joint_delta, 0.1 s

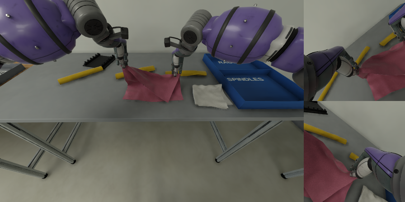R joints 127 32 -92 84 68 -70 54, 654 -110 957, -5 0 -100, 100 3 -5, 0, tips 14 35 126, 22 48 125, 4 48 126, -13 47 122. L joints 126 41 -82 100 60 -73 55, 626 119 1016, 12 -1 -99, -99 11 -12, 0, tips 16 -38 125, 22 -51 126, 4 -51 126, -13 -47 122. Torso joints 356. Base. Head 0 46. Camera 188 0 1237, 70 0 -72, 0 -100 0

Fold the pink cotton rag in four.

R506491506478501501487501t502514496i499495498m501496498r500501500 L515481512461509500477500t501483494i498510496m500504498r500500500 B500500500 E500499
